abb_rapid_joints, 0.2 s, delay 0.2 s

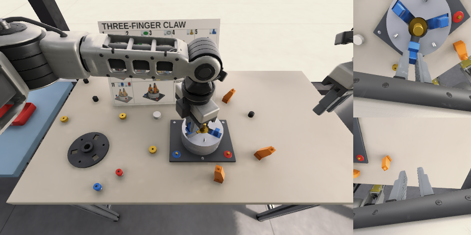R joints 94 78 -89 112 -88 94 17, 380 -367 193, 0 0 -100, 29 -96 0, 22. L joints 85 7 -94 96 83 -87 29, 381 -42 118, 4 2 -100, -87 -50 -4, 13. Torso joints 472. Base. Head 0 52. Camera 116 0 489, 62 0 -78, 0 -100 0
T_ROB_R: MoveAbsJ [94.0,78.4,-89.5,112.2,-87.8,93.7,16.9], vmax, fine, tool0;
T_ROB_R: g_MoveTo 22.0;
T_ROB_L: MoveAbsJ [85.2,7.2,-94.1,95.6,82.6,-86.9,28.7], vmax, fine, tool0;
T_ROB_L: g_MoveTo 13.0;
Set_torso [472.1];
Set_base [0.0,0.0,0.0];
Set_head [-0.1,51.7];

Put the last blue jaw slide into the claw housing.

T_ROB_R: MoveAbsJ [93.9,78.4,-89.5,112.3,-87.9,93.6,17.0], vmax, fine, tool0;
T_ROB_L: MoveAbsJ [86.4,4.8,-97.8,97.3,78.1,-86.9,34.0], vmax, fine, tool0;
T_ROB_L: g_MoveTo 0.1;
